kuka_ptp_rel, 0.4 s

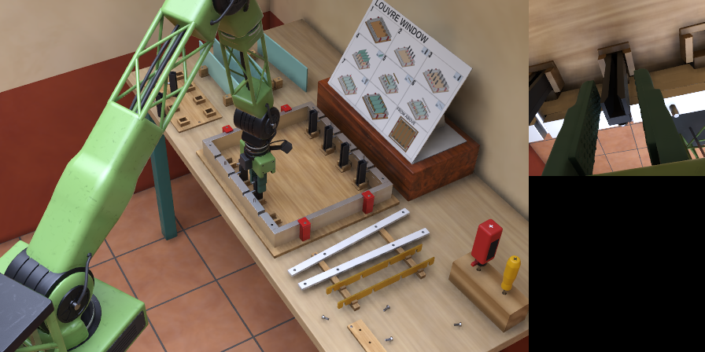R joints 6 48 121 0 10 24, 733 -74 57, 0 0 -100, -50 -87 0, 30. Torso joints 749. Base. Camera -522 -841 1493, 62 37 -69, 51 -86 -1

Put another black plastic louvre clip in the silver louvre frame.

PTP_REL {A1 -0.85, A2 -3.05, A3 -0.78, A4 -0.04, A5 3.92, A6 -1.12}
GRIP(40.4)
